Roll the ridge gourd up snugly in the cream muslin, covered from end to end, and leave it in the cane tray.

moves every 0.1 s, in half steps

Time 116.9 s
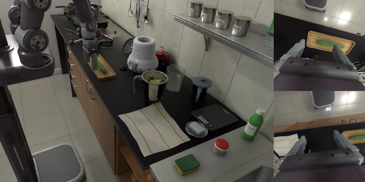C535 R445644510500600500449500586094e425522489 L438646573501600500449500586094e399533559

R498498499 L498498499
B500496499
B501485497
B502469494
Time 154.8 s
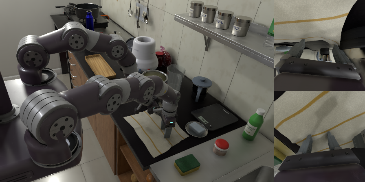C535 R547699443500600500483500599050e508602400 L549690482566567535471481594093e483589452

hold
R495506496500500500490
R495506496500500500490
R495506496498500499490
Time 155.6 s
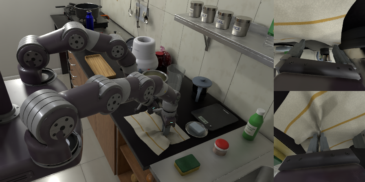C535 R547699443500600500483500598004e508602400 L549690482566567534471481594093e483589452

R495508496499500502494
hold
R495508496498500499500
R496506494
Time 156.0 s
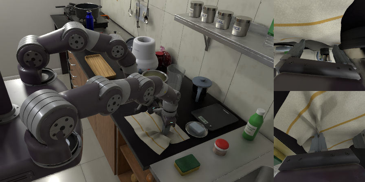C535 R547699443500600500483500598004e508603400 L549690482566567534471481594093e483589452

hold
hold
R495508496
hold
hold
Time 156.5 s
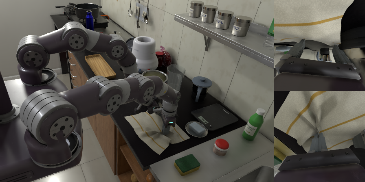C535 R547699443500600500483500598003e508603400 L549690482566567534471481594093e483589452

R496506494
hold
hold
hold
R496508494
hold
hold
hold
R496506494
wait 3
R496508494
hold
hold
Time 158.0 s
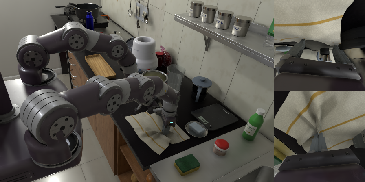C535 R547699443500600500483500598003e508603400 L549690482566567534471481594093e483589452

hold
R496506494
hold
hold
R496508494
hold
hold
R496506494
hold
hold
R496508494
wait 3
R496506494
hold
hold
R495506491
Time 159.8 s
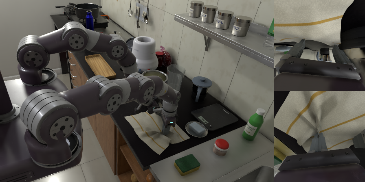C535 R547699443500600500483500598003e508603400 L549690482566567534471481594093e483589452

R497506488
R497506483
R498506481
R499504479
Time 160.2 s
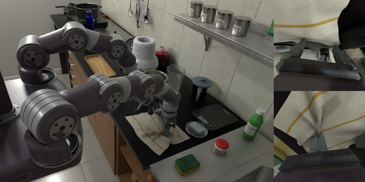C535 R547699441500600500483500599004e509600400 L549690482566567534471481594093e483589452

R499504479
R499504479
R499504479
R499504478
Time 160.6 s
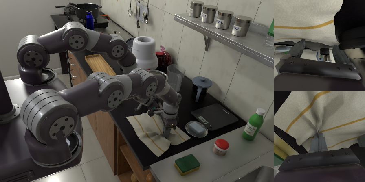C535 R548699439500600501483499599004e510598399 L549690482566567535471481594093e483588452

R499504478
R499502478
R498502475 L500498500
R498502475497500501490
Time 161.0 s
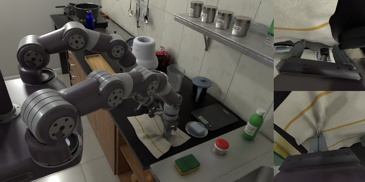C535 R548699436500600501483499599003e511596398 L549690482566567535471480594093e483588452

R498502475
R499502482
R500500485
R500500485
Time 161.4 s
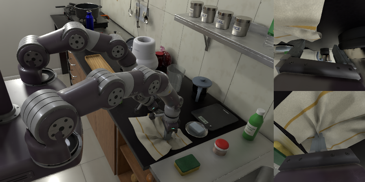C535 R548699433500600500483500599002e512594397 L549690482566567534471481594093e483589452

R500500485
R499500484
R498500486
R499498488
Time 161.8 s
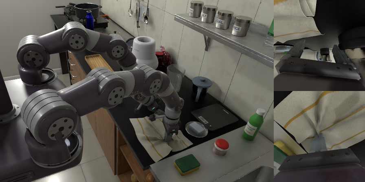C535 R549699431500600500483500599002e513592396 L549690482566567534471481594093e483589452

hold
hold
hold
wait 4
R496504505500500500518 L494492493
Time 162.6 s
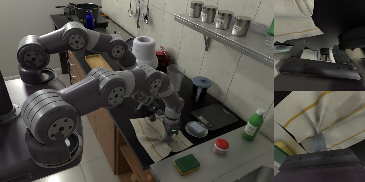C535 R549699430500600500483500599002e513592396 L549690482566567534471481594093e483589452

R493508510500500500540 L489486486
R491508515 L482480481498502499500
R490508517500500500515 L477474478496504500500
R492508518 L470468479493504501500
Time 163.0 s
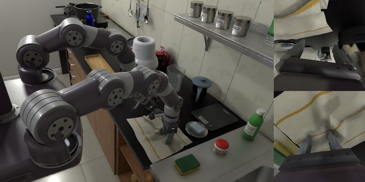C535 R548699434500600500483500599054e512594397 L545686478566567532472482594094e483583451

R492506516 L464464479490506502500
R493504510 L464464479491508500500
R496498505 L469470481493506501500
R496480498 L482480487
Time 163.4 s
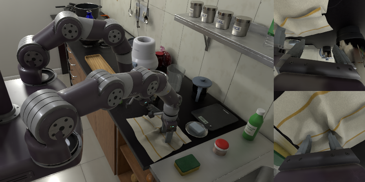C535 R547699436500600500483500599055e511595398 L538679474567570526476488596094e480573452

R495458491
R493444472
R489446453 L497498497
R488452446
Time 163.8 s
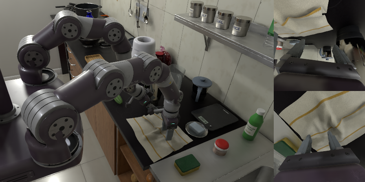C535 R546689430500600500483500599055e512581397 L538679474567570525476488596094e479572452

R489464453
R491480472
hold
hold
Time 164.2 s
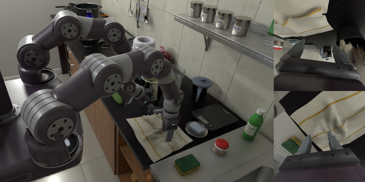C535 R545685425500600500483500599055e512574394 L538679474567570525476488596094e479572452

hold
R498494486500510500500 L496498498493494501500
R497490472500520500497 L493498497486486502495
R495488463500528500500 L491498496479480503500
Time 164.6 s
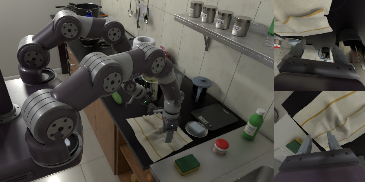C535 R545684423500600500490500599052e512572393 L537679474565572525472492596089e479571452

R494486455500534500500 L492498494475476506496
R495484454500538500500 L492496494472474507500
R496484452500538500496 L490498493472472507497
R494486451500538500500 L489498495475472506500
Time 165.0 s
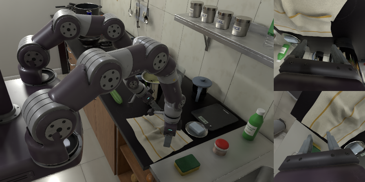C535 R544681412500600500519500598048e514566388 L535679473556580521452510587082e479568452

R493486453500538500500 L489498495475470506496
R495484454500538500500 L489500495475470506500
R495484454497538501497 L490500493475470506497
R495486454497538501500 L489500495477470507500
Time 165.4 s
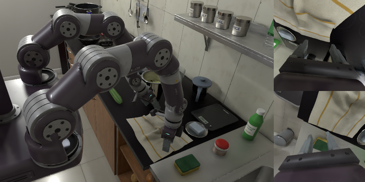C535 R544679403500600500546500589045e514561383 L533679472548586518434522572075e479566452

R493486453500538500500 L489500495478470510497
R496484452500538500500 L489502495480468510500
R494484451500538500496 L490502493481468509496
R493486453500538500500 L490502493481468509500
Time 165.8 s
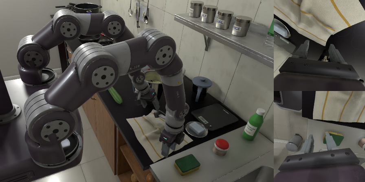C535 R543676393500600500568500573041e515556377 L532680471539591515418526551068e480565452

R493486457500534500500 L489502495483470508500
R497490472500522500500e500492487 L493500497489480506500e511498505
hold
R498498499 Le514496504
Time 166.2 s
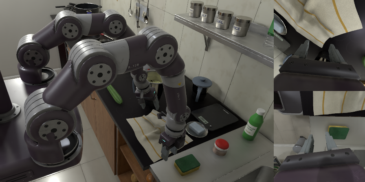C535 R543674388500600500578499563041e515553373 L531680470534593512412527539068e481564452

L497500501
Le511496505
R498496495498504499497 L496498498500498500497
R498494486500510500497 L495498497497492503500
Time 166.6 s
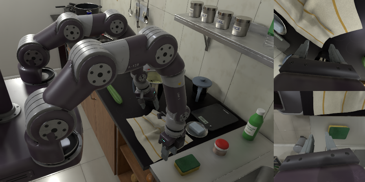C535 R542674388500600500578500562038e515553373 L531680470533593513412527538068e482564452

R496492480500516500500 L495500497494486504500
R497492479500518500500 L495502497491484505500
R498492477500518500500 L493504497491482505500
R497492474500520500500 L491502496490474508500
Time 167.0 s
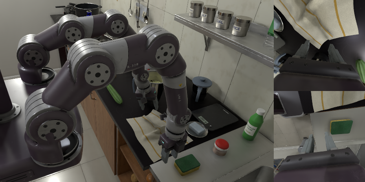C535 R542673383500600500586500551038e515551370 L529681470528595510406525524065e482564453

R496492476500518500500 L489504495489468510493
R495494487500512500500 L488504497488466512500
L489506495488466512497
L489506495489464510500
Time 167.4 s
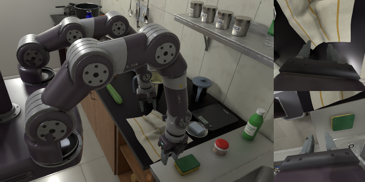C535 R542672380500600500590500544038e515550368 L528682469519598508402519501055e483566453

L487508494489464510496
L489508495490464513500
L489508495491464514497
L489508495491466514500
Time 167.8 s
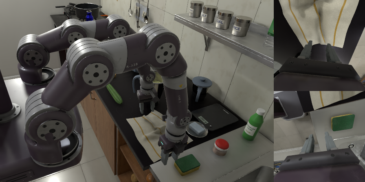C535 R542672380500600500590500545038e515550368 L526685468507600503405508471048e484569453

L489506495492468512500
L491506496495472511500
R498498499 L493504497497480507500
L495500497498490504500
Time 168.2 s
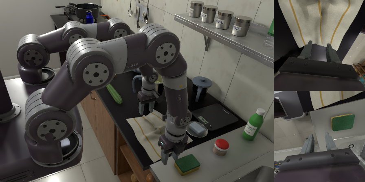C535 R542672380500600500590500545038e515550368 L524686467500600500411500455048e485572453

L497498501500496500497
L498498499500500500497
L498498499
hold
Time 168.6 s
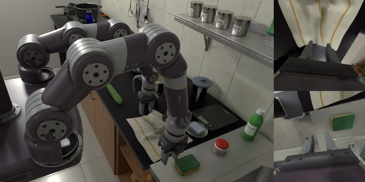C535 R542672380500600500590500545038e515550368 L524686467499600500411500454045e485572453

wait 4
L496498500
hold
hold
hold
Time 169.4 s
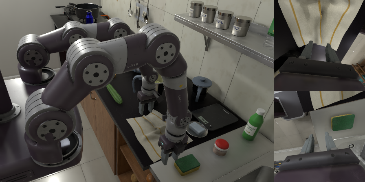C535 R542672380500600500590500545038e515550368 L524686467500600500411500454045e485572453

L503518495501500498496
L506538492501500498495
L504546491
L503538495
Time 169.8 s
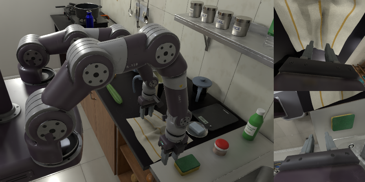C535 R542672380500600500590500545038e515550368 L525693466500600500411500454040e486578453

L501522498
L498506499
hold
hold
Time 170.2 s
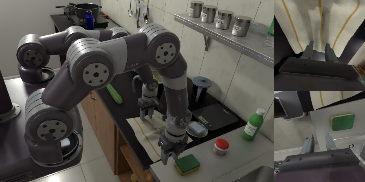C535 R542672380500600500590500545038e515550368 L525695466500600500411500454040e487581453

L498500499
L498504499
L498506499
L498506499
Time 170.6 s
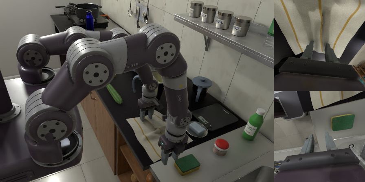C535 R542672380500600500590500545038e515550368 L525697466500600500411500454040e487582452

L497506501
L497508501
L498508499
L500508500
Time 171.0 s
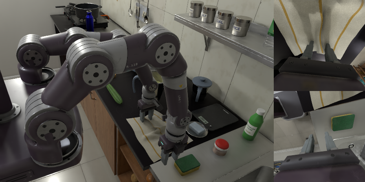C535 R542672380500600500590500545038e515550368 L525698466500600500411501454040e487584453

L498498499
hold
hold
hold
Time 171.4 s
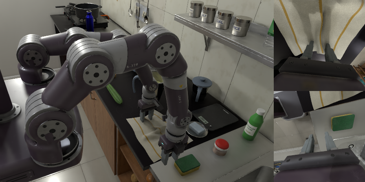C535 R542672380500600500590500545038e515550368 L526698466500600500411500454040e487584453

hold
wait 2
L497500501
L498504499500500500514
L500506500
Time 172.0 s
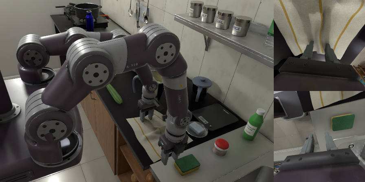C535 R542672380500600500590500545038e515550368 L526698466500600500411500454040e487584453

L505504504500500500519
L506504505
L508504506500498500514
L508504506
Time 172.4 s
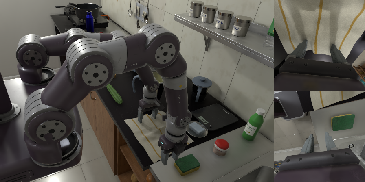C535 R542672380500600500590500545038e515550368 L527698467500600501411501454080e487585453

L508504506500500500513
L508502506
L506502505
L505504504
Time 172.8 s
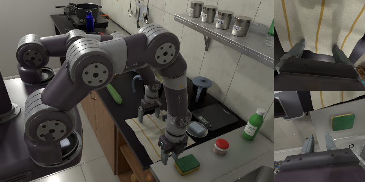C535 R542672380500600500590500545038e515550368 L530698468500600501411501454093e487587453

hold
hold
L497474501
L491446500497500501495
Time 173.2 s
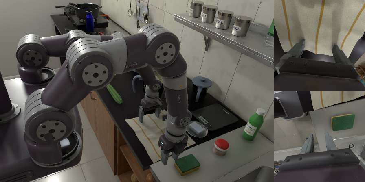C535 R542672380500600500590500545038e515550368 L530697468500600500411500454093e487586453

L468430498498500499496
L437432493500500500492
L411442492
L397452498499500502495
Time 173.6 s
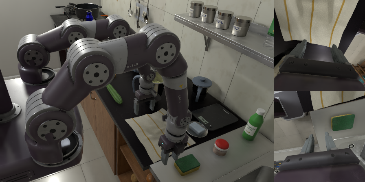C535 R542672380500600500590500545038e515550368 L519683467501600500411501454084e483567454

L393460516
L398464539498500504497
L411472562
L425478580499500502500
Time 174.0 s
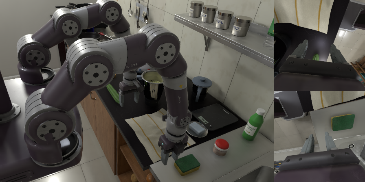C535 R542672380500600500590500545038e515550368 L499676475501600500411500454076e474555462

L435482593
L439484597499498502495
L441484598
L443484595502500501500
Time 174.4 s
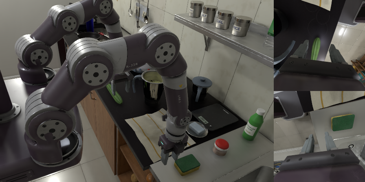C535 R542672381500600500590500545038e515550368 L487673495500600499412500453071e464553475

L450486583
L460490563
L477494536
hold
